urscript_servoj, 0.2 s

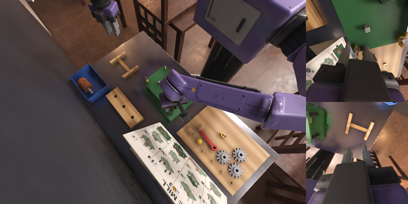R joints 120 58 74 101 -33 -118 48, 495 -278 261, 0 1 -100, 54 -84 -1, 28. L joints 111 35 66 104 -48 -89 -24, 480 112 135, -1 0 -100, -92 40 1, 36. Torso joints 778. Base. Camera 633 249 736, -16 -32 -93, -80 59 -6
servoj([2.0895, 1.0165, 1.2911, 1.7605, -0.5747, -2.0649, 0.8450]) # right
rq_move(178) # right
servoj([1.9418, 0.6091, 1.1447, 1.8094, -0.8425, -1.5596, -0.4258]) # left
rq_move(157) # left
set_torso([0.778])
set_base([0.000, 0.000, 0.0000])

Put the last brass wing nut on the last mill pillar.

servoj([1.9475, 0.6069, 1.1440, 1.8099, -0.8362, -1.5620, -0.4169]) # left
set_base([0.000, 0.000, -0.0002])
